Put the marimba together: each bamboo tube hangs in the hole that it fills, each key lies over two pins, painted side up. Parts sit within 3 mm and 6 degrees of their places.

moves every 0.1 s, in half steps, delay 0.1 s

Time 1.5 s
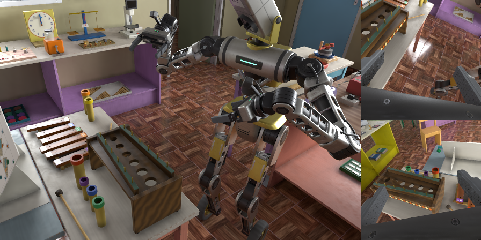C532 R468597527456536418411494545110e488640607 L540620456437552557565497576110e633633432

hold
L512500501
L531500504
L559500507
L584500508
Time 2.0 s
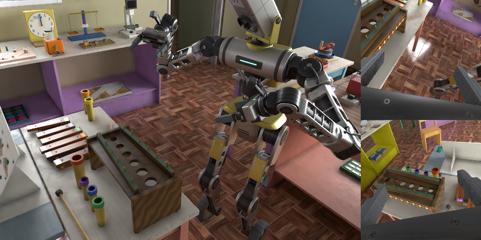C532 R468597527456536418411494545110e488640607 L546620456436552557565497576110e640633433

L602500510
L608500511
L600500512
L584500512e595464549
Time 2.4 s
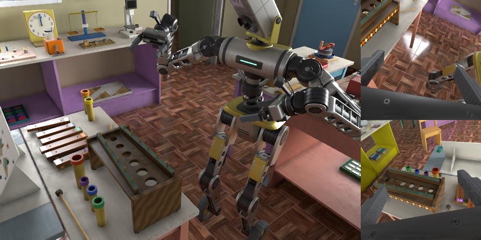C532 R468597527456536418411494545110e488640607 L568620458436552556565497576110e665626441

L572500509e558504547
L576500509e528550551
L590500509e524568562
L588502507e517558558
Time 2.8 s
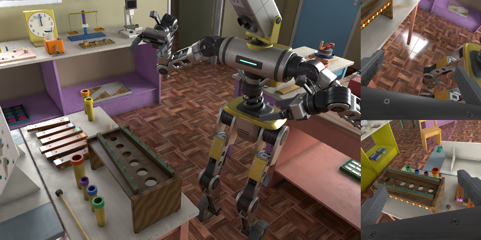C532 R468597527456536418411494545110e488640607 L585620460436552557565497576110e674633452

L567502506e509542543
L539502503
L516502500
hold
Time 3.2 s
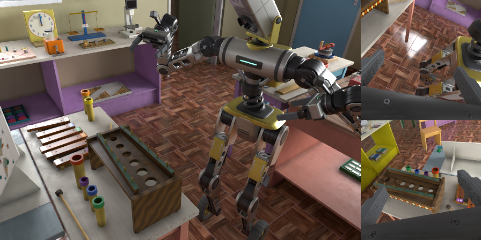C532 R468597527456536418411494545110e488640607 L594621461436552557565497576110e675640459

hold
L500500500
B500500497
B500500487
B500500473
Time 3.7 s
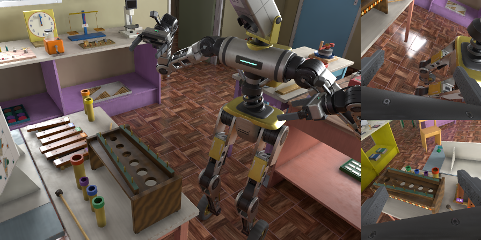C532 R468597528455536418411494546110e489640608 L594621461437552557566497575110e674639458

R498500502 B500500458
B500500446
R500500502 L498500500 B500500437
R500500502 B500500430
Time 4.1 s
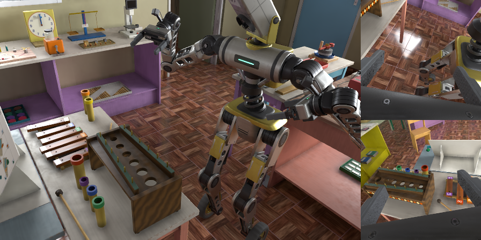C532 R466597545445536425418494557110e499640623 L583621462445552565575497566110e660639446

B500500426
B500500424
B500500426
B500500432
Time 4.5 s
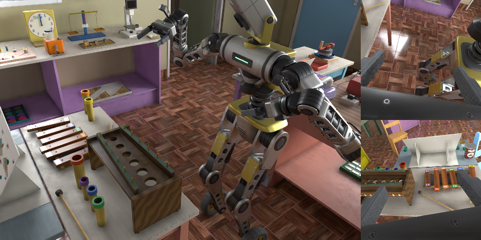C532 R469597572430536439433494574110e519641641 L565621466461552576588497548110e637639433

B500500440
B500500450
B500500462
R500500498 B500500476
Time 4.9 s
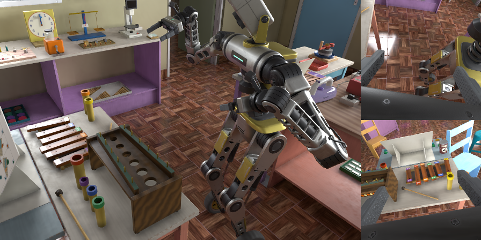C532 R476597593420536452446494584110e535641651 L552621471474552581595497532110e619639428

B501500489
R500500496 L502500498 B508500498
B520500502
B535500502
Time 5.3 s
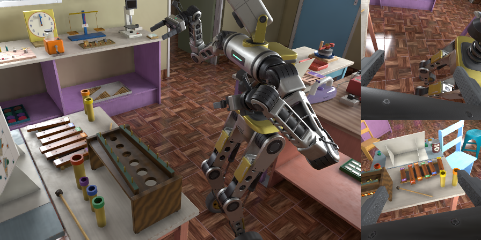C532 R476596595419536454449494586110e533640651 L548620472476552582595497530110e614640426

B547500501
B556500500
B560500501
B561500501
